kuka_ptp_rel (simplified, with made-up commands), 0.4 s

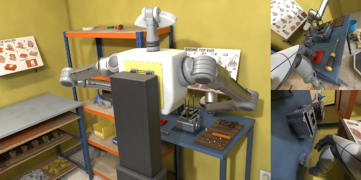R joints 49 28 -81 79 -11 -30 25, 722 4 68, 72 -14 -68, 25 97 6, 67, tips 12 9 134, 25 92 136, 7 93 135, -11 43 71. L joints -30 75 -14 141 44 -37 7, 338 356 119, 0 0 -100, -75 67 0, 104, tips 9 10 133, 25 -112 135, 6 -113 135, -11 -113 131. Torso joints 881. Base. Camera -943 -703 817, 73 61 -31, 62 -78 -8

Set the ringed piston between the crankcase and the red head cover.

R: PTP_REL {A1 -2.13, A2 -2.48, A3 2.15, A4 -6.93, A5 -2.92, A6 4.99, A7 0.00}
